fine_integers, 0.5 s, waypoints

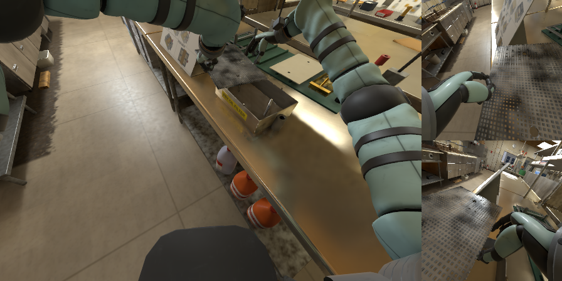R 718 -191 1016, -12 40 -91, 96 28 0, 33, tips 13 8 105, 13 70 105, 5 37 62. L 630 -54 1022, 19 -45 -88, -60 -76 26, 0, tips 28 -66 79, 24 -93 102, 5 -34 54. Base. Camera 184 -6 1285, 56 -5 -83, -6 -100 1
71836,-19094,101565,-16689,-22158,-3626,3316,1250,768,10477,1275,7015,10454,533,3673,6207,63030,-5380,102155,25971,-8118,4523,0,2777,-6578,7947,2410,-9267,10185,453,-3393,5391,0,0,0

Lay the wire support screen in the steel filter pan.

71674,-18785,101718,-16841,-22043,-3723,3172,1795,809,10354,1443,7001,10467,534,3674,6216,62899,-5740,102299,25764,-8509,4599,0,2773,-6619,7917,2737,-8311,10398,453,-3395,5382,0,0,0
